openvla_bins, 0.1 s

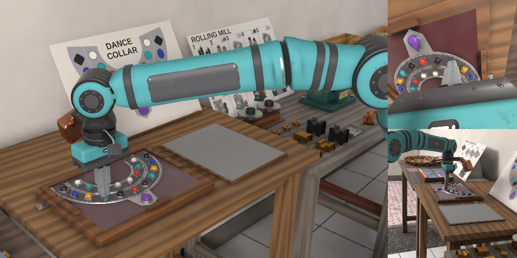R -195 131 1086, -1 90 43, -73 29 -62, 0. Camera 1450, 1 -90 -43

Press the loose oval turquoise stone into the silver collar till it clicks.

128 128 128 128 128 128 0
